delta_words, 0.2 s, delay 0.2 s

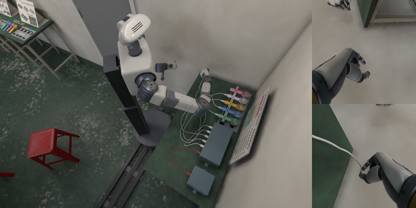R 336 1131 929, 67 53 52, -58 -5 81, 1, tips 15 35 125, 16 57 126, 7 45 63, -10 42 56, -22 42 51. L 24 1138 1065, 2 64 77, -100 0 3, 16, tips 16 -25 124, 15 -68 125, 7 -44 74, -10 -40 66, -22 -40 59. Base. Camera 1214, -10 86 50, 99 11 0

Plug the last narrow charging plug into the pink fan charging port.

R right 14 up 6 near 25 cw 18 close 1t501513496i502486495m500500500r500500499l500500500 L right 0 close 1t500500500i500500500m500501500r500499499l500500500 B500500500
